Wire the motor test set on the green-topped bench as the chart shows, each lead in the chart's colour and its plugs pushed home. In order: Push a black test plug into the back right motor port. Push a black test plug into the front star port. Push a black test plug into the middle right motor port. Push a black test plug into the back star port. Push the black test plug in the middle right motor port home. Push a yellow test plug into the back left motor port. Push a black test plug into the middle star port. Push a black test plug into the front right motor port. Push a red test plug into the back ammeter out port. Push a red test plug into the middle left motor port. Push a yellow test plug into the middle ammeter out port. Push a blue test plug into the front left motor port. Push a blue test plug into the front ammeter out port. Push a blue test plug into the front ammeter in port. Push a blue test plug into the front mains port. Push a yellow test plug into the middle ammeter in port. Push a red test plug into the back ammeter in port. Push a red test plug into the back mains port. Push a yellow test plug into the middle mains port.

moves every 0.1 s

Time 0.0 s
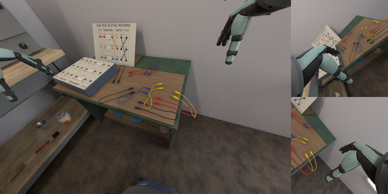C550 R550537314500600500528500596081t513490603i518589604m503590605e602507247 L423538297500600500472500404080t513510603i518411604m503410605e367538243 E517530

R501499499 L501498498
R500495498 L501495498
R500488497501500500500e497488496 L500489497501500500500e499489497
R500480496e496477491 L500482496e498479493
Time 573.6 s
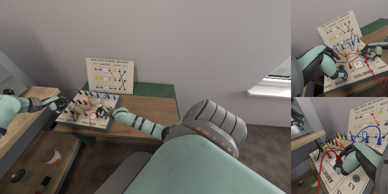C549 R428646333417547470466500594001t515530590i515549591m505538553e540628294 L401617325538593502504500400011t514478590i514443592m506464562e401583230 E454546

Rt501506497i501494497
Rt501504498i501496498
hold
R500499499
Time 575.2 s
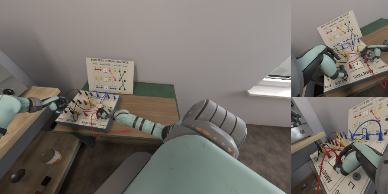C549 R427649333413539470467499594002t515529590i516549592m505538553e541627296 L401617325538593502504500400011t514478590i514443592m506464562e401583230 E454546

hold
R501500499
hold
Rt500505498i501495498
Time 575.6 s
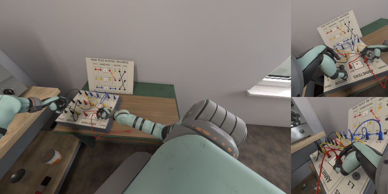C549 R428650334413539470467499594002t515529590i516549592m505538553e541627296 L401617325538593502504500400011t514478590i514443592m506464562e401583230 E454546

Rt500507497i501493497
R500501499t501512495i502489494m500499501
R500503499t502516491i503485490
R501504499t502518490i502484489
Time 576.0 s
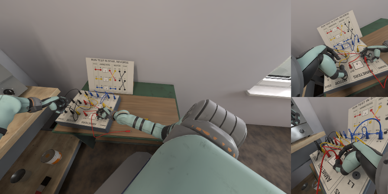C549 R427650334413539470467499594000t516530590i517549591m505537553e541627296 L401617325538593502504500400011t514478590i514443592m506464562e401583230 E454546

R501504499t502518489i502483489
R501504499i503483488m500501499
Rt502518489
R501503499
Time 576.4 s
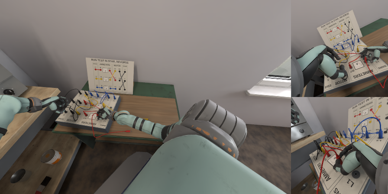C549 R427651334413539470467499594001t515530590i516549592m505538553e541627296 L401617325538593502504500400011t514478590i514443592m506464562e401583230 E454546

hold
hold
R501502499
R501501499t501513493i502487492m500499502
R501500499t500503498i501497497m500500505
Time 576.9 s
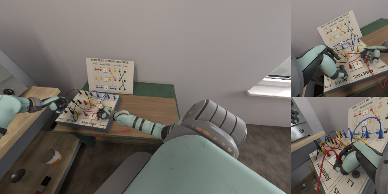C549 R427652333413539470467499594000t516530590i517549592m505538554e541627296 L401617325538593502504500400011t514478590i514443592m506464562e401583230 E454546

R500498499t499496501i499504500m500499508
R500496499t499495501i498505500
R500493499t499495501i498505501m500500505
R501491499m500500503
